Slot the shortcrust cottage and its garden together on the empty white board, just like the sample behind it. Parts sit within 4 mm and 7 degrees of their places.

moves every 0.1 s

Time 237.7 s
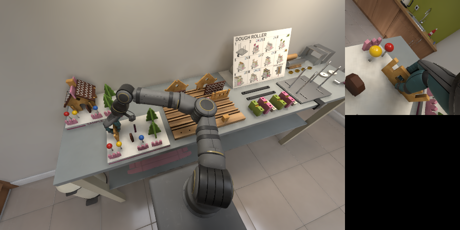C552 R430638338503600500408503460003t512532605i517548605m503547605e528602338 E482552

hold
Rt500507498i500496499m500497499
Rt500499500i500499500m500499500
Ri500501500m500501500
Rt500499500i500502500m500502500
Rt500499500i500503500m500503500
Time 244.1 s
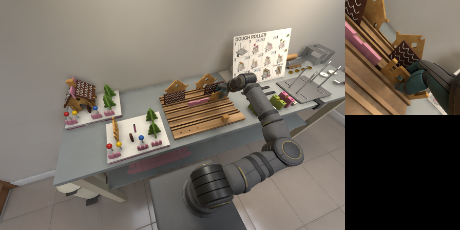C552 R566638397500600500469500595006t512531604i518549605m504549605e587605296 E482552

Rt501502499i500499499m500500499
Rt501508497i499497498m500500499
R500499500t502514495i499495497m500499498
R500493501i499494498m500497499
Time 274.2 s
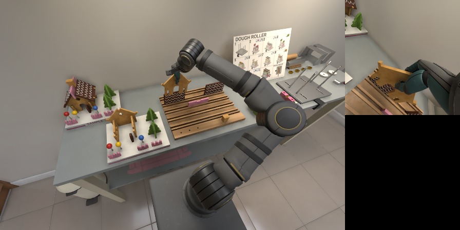C552 R500598379500600500470500595003t513532604i517547605m504547605e570571306 E482552

R450493458e484482499
R450493458e481482501
R450493458
R450493459
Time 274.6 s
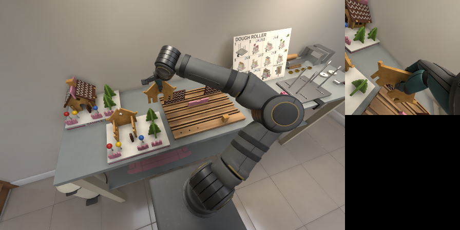C552 R484596366500600500470500595003t513532604i517547605m504547605e563564306 E482552

R450493459
R450494459
R451495459
R451498459e462482498
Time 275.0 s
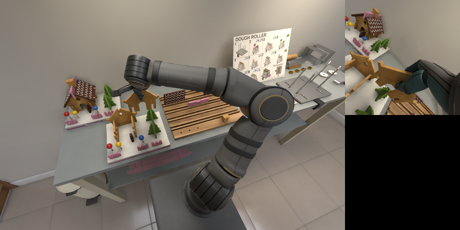C552 R463594349500600500470500595003t513532604i517547605m504547605e551556306 E482552

R451503459e460483496
R452511460e459484494
R460521466
R469530474
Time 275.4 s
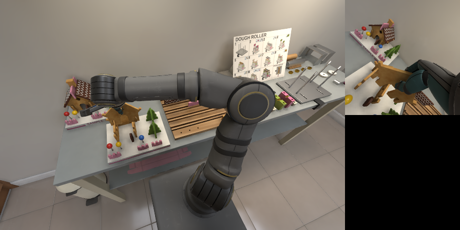C552 R447599335500600500470500595003t513532604i517547605m504547605e537550304 E482552

R483530486
R492524494
R499513499
hold
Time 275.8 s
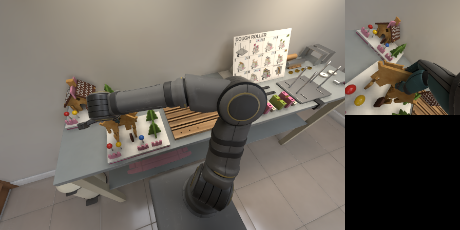C552 R443607332500600500470500595003t513532604i517547605m504547605e532548302 E482552

R501501501
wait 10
R501499501
hold
hold
R501500501500499499500t502513496i500491497
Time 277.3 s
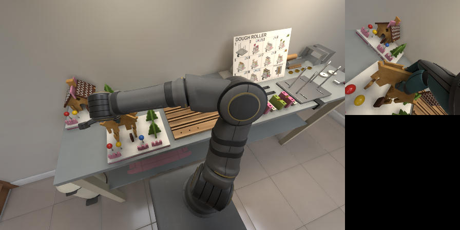C552 R444607332500600500469500595003t513532604i517547605m504547605e532548302 E482552

R500500501501499499500
hold
R500500500502499499500
hold
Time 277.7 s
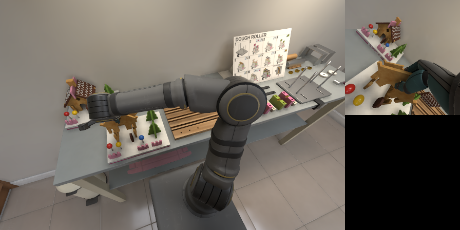C552 R443608332501600502468499595003t513531605i518547606m504547605e531548302 E482552

R500500500502499499500
R500500501501499499500
R500500501501499499500
R500500500501499499500
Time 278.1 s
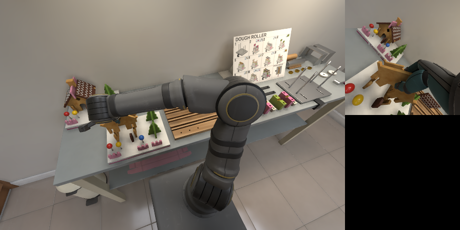C552 R443608332502600503467498594003t513531605i518547606m504547605e531548301 E482552

R500500500502499499500
R500500500502499499500
R500501500502499499500
R500502500
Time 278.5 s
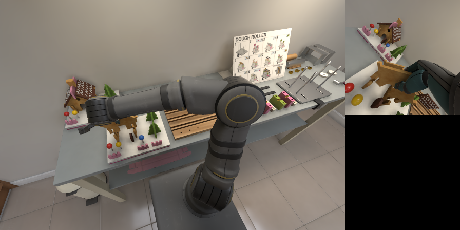C552 R443608332504600506466496594003t513531605i518547606m504547605e530547300 E482552

R500504500
R501505501
R501506501
R501506501
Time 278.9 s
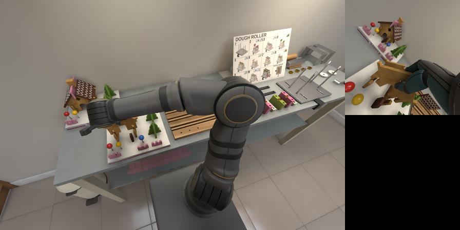C552 R443610332504600506466496594003t513531605i518547606m504547605e530547300 E482552

R500506501
R500506501
R501506501
R501506500
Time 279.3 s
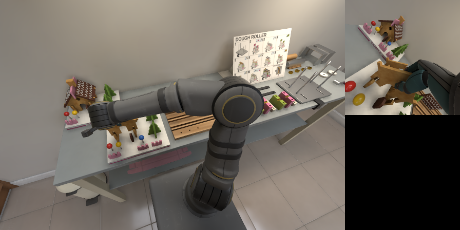C552 R443613332504600506466496594003t513531605i518547606m504547605e529547300 E482552

R501506500
R500505500
R500505501
R501506501
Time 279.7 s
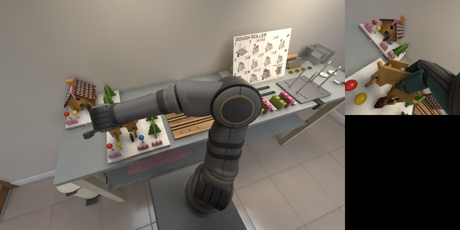C552 R443614332504600506466496594003t513531605i518547606m504547605e528547300 E482552

R501506501
R501506500
R500506500
R500506501
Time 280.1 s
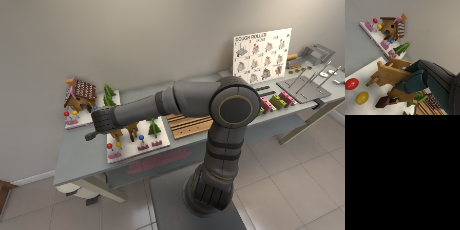C552 R443617332504600506466496594003t513531605i518547606m504547605e528547300 E482552

R500506501
R501506501
R501506501
R501505500
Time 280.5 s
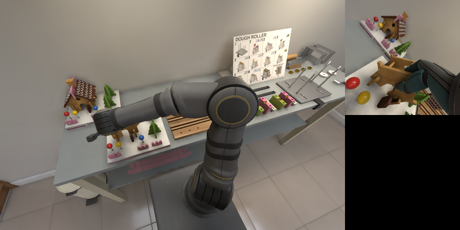C552 R443620332504600506466496594003t513531605i518547606m504547605e527547300 E482552

R501505500e498502503
R501506501
R501506501
R500506501
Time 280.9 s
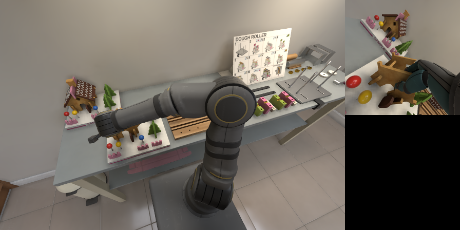C552 R443622332504600506466496594003t513531605i518547606m504547605e526547300 E482552

R500506500
R500506501
R501505500
R501504501
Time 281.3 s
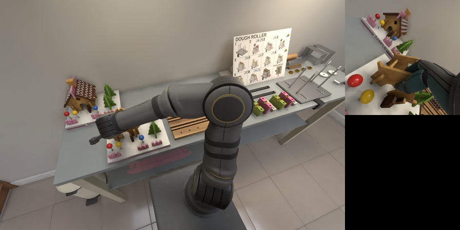C552 R443624332504600506466496594003t513531605i518547606m504547605e525547300 E482552

hold
hold
Rt502513495i499491496m499496498
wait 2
Rt501507498i499495498m501498499
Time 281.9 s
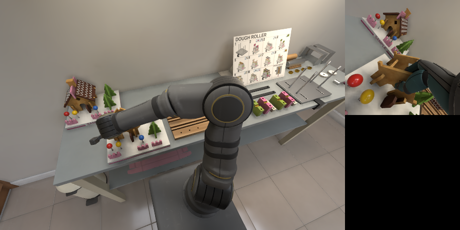C552 R443624332504600506466495594003t514531604i518547605m503547605e525547301 E482552

Rt500500501i500500501m501500500
Rt500499500i500501500m501501500
Rt500499500i500501500m500502500
Rt500498499i500502499m500503500
Rt500497500i500503500m500503500
Rt500495500i500506500m500505500
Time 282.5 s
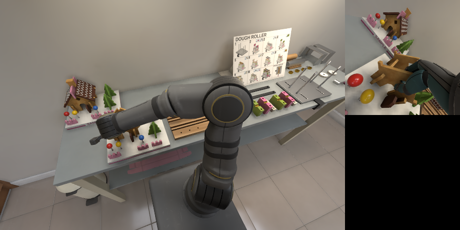C552 R443624332504600506466496594009t513528605i518550605m504551605e525547301 E482552

Ri500504500
hold
hold
R500496500
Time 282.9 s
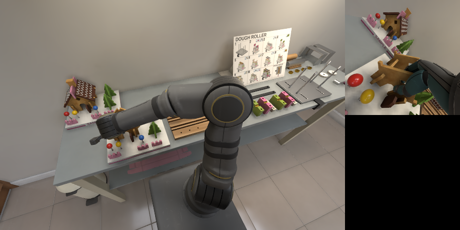C552 R443624332504600506466496594017t513524605i518554605m504554605e525547301 E482552

R500489500
R501476501
R501461501e512499499
R503454502e514501501
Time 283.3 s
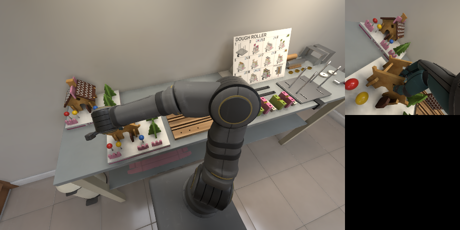C552 R443615332504600506466495594017t513524605i518554605m504554605e528547300 E482552

R505455505e515503504
R514466514
R525479526
R537492537499501500500t500501500m500499500
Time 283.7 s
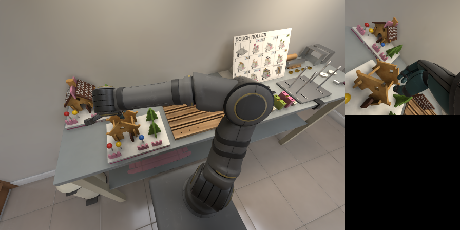C552 R449603338504600506466496594017t513524605i518554605m504554605e535549302 E482552

R543502543
R546508546498501501500
R546511546
R546512546498501501500
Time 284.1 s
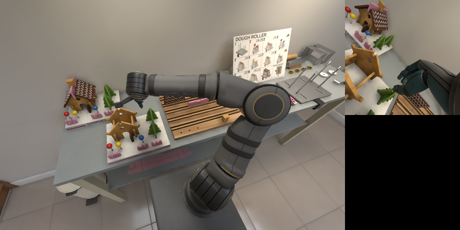C552 R465606354503600504467497594016t513525605i518554605m504553605e549555305 E482552

R546512546499501501500e531520505
R546512546499501501500e528521505
R546512546499501501500e525521505
R546512546498501501500e521520504
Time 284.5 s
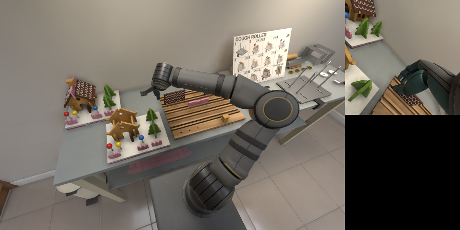C552 R482611371501600502468499595016t513525605i518554605m504553605e560562307 E482552

R546512546e518520505
R544513544499501501500e516519505
R541513541e513519507
R532513532500501500500
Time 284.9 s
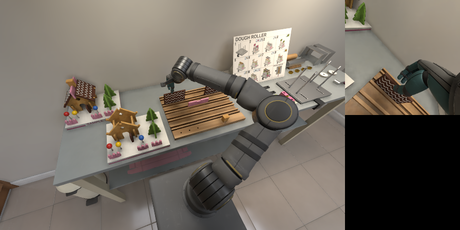C552 R498615386500600500469500595016t513525605i518554605m504553605e566570309 E482552

R520514520
R509512510
hold
R501502501
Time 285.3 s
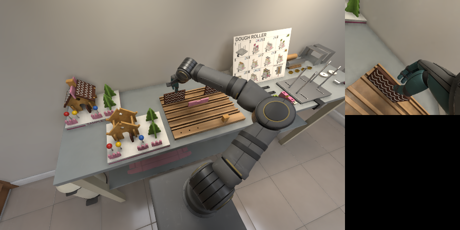C552 R501619390500600500469500595016t513525605i518554605m504553605e567572310 E482552

hold
hold
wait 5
R498505500
R497510499t499504500i500497500m500497500
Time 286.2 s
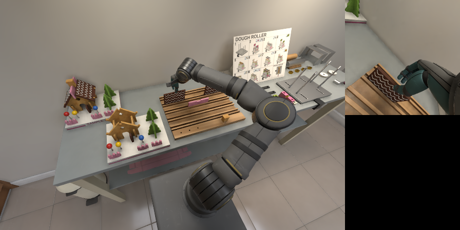C552 R501619390500600500469500595016t513525605i518554605m504553605e567572310 E482552

R497514499t499506500i500495500m500495500
R499514499t500506500m500495500
R500509500t500506500i500495500m500494500
Rt500506500i500495500m500494500
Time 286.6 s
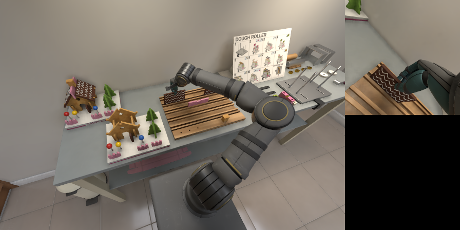C552 R500624390500600500469500595006t513530605i518549606m504549606e567573311 E482552

Rt500502499i500497500m500499499
Rt501508497i499497498m500498498
Rt501513494i499494497m500497497
R500500501t502516494i499492497m500495498
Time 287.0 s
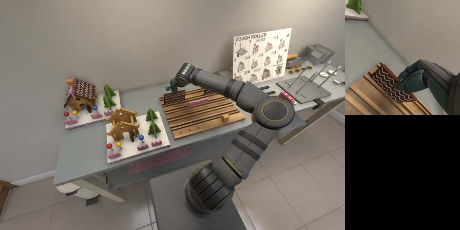C552 R501624390500600500469500595004t513532605i518548605m503548605e567573311 E482552

R500494501i499492497
R500485500t501514495
R497470498499502501500m501494497e497495499
R493459495497504502500e493491499
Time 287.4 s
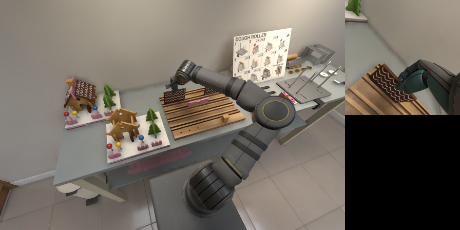C552 R500619390500600500470500595003t512532604i517548605m503548606e567572310 E482552

R486456490495509503500e486485500
R480459485492514503500e480480500
R477467483491518504500e477480501
R477475483490519505500
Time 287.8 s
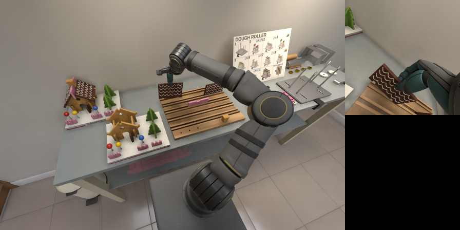C552 R494605385495600492484507599003t512532604i517548605m504548605e560566311 E482552

R477481483490518505500
R477483482490518505500
R476485482490518505500
R476487482490519505500
